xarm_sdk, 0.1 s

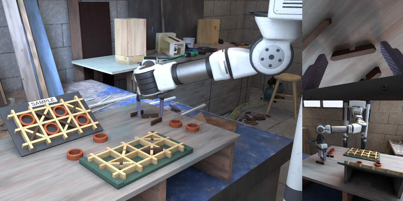R 767 -262 25, 0 -1 -100, -72 -69 1, 91. Base. Camera 91 888 515, 48 -82 -31, -86 -51 1
arm.set_servo_cartesian([766.8, -262.5, 24.6, 179.7, -0.2, -46.4])
arm.set_gripper_position(701)
base.move(0.0, 0.0, 0.0)

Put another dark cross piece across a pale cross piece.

arm.set_servo_cartesian([766.8, -262.5, 22.6, 179.7, -0.2, -46.3])
